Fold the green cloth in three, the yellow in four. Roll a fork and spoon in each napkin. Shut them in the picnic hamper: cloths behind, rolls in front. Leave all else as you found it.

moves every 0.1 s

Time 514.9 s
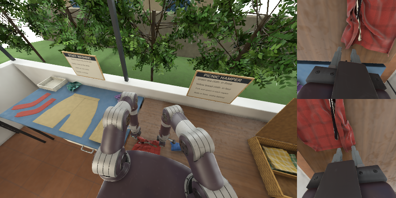C548 R529732324500600500519500598032e531606317 L473733340501600500460500408032e473606342 E515548

R501511498 L501510499500500500500
R501507499501499500500 L501506499
R500504499 L500504499
hold
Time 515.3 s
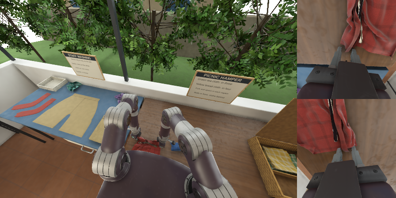C548 R529735323500600500518500598032e531609318 L473737340501600500460500408032e473609342 E515548

R500500500
hold
hold
R501499499500500500490 L501499499500500500491
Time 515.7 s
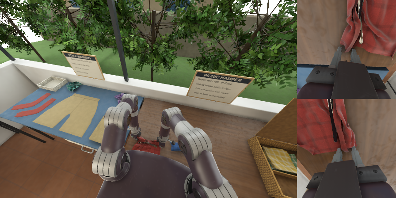C548 R529736324500600500518500598032e531609318 L473737340501600500460500408032e473610342 E515548

hold
hold
L500499499
R500499499500501500490 L500499499500500500490
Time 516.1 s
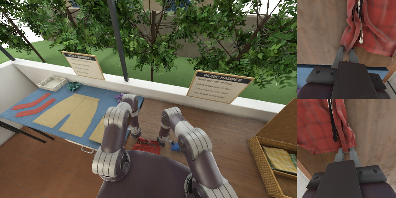C548 R529736324500600500518500598022e531609318 L473737340501600500460500408023e473610342 E515548

hold
hold
hold
R501500499500499500494 L500499499500500500494
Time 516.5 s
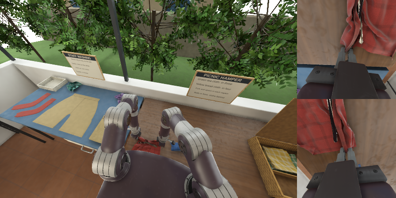C548 R529735324500600500519500598012e531609318 L473737340501600500460500408013e473610342 E515548

R501500499500499500494 L500499499500500500494
R501499499500500500495
L501499499
hold
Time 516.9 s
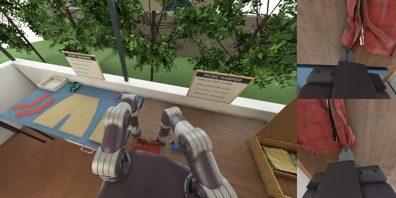C548 R529736324500600500518500598002e531609318 L473737340501600499460500408006e473610342 E515548

R500500498
hold
hold
hold
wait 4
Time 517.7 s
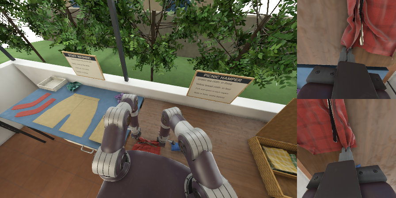C548 R529736323500600500518500598002e531609318 L473737340501600499460500408006e473610342 E515548

hold
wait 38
L499499499
R500498499 L498498500
R500495499 L497495501500499500500
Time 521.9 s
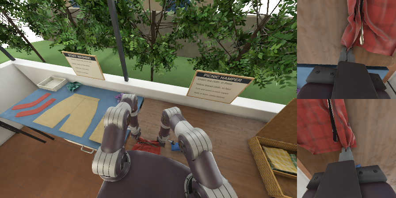C548 R529735323500600500518500598002e531609318 L472737340501600499460500408006e472609342 E515548

R501493499500501500500 L496493501500498500500
R501493500 L497493500500498500500
R500493499500501500500 L499493499500498500500
hold
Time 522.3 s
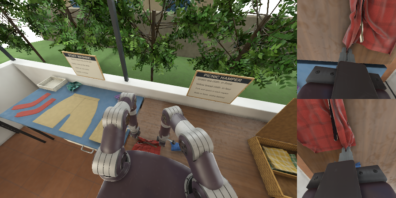C548 R529733323500600500520500598002e531607317 L471734340501600499463500407006e471607343 E515548

R501498499
hold
hold
hold
hold
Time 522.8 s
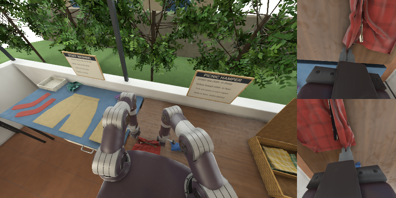C548 R529733323500600500520500598002e531606317 L471734340501600499463500407006e471607342 E515548

R500497499501501500500 L500496500501499500500
R501494499501503500500 L499494500501498500500
R501490499500504500500 L497490500500496500500
R502487498500505500500 L496485500500495500500
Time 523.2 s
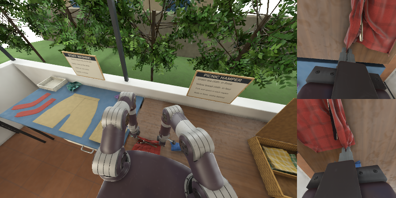C548 R529730323500600500523500597002e531604317 L470732341501600500466500406006e470604342 E515548

R502482498500505500500 L495480501500495500500
R502478497500504500500 L495477500500496501500
R502477497 L496477499
R501480496 L497480498500499500500
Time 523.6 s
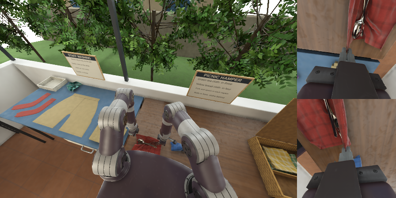C548 R530722323500600501528499596002e532596316 L468723341501600500471500404006e468596341 E515548

R501485496 L497486498
R501490497 L498490498
R501495498
hold
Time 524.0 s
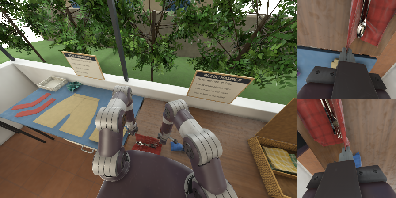C548 R530718322500600500528500596002e532592315 L467719341501600500471500404006e467591340 E515548

hold
hold
R502501501501501501500 L501500502501500500500
R503501504503501501500 L502501506503500500500
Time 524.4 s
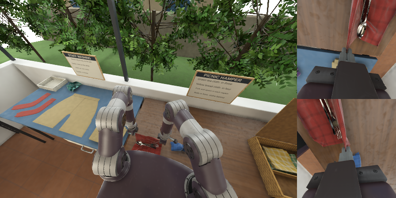C548 R530718323500600501529499596002e532592315 L468719341501600501471501404006e467592340 E515548

R505503509506500501500e505504504 L504503510506500500500
R506505514509500502500e507506506 L505504514509500499500
R508508518512500503500e508510507 L506507519512500499500
R509510521514500503500 L507511523514500499500
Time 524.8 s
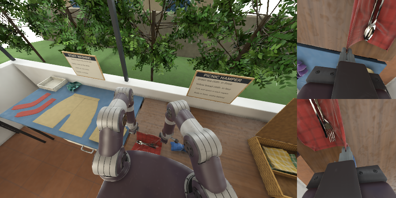C548 R532720330496599515529487595002e535594317 L470722348502599514471514405006e468594340 E515548

R509515522513500502500 L508515524513500499500
R509519522511500501500 L508519524512500498500
R508522521509500500500 L507521523510500498500
R508521521509500500500 L507521522509500499500
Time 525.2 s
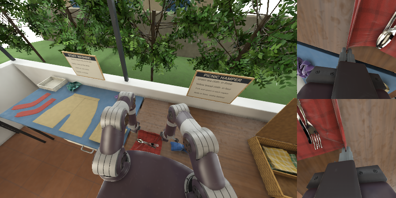C548 R535729339494596529529474592002e538603319 L473730358505596529472529409006e470604341 E515548

R508518519508500500500 L506518520508500499500
R507515517507500500500 L506514518507500499500
R507510515506501500500 L505510516506500499500
R506506513505501500500 L504506515505499499500
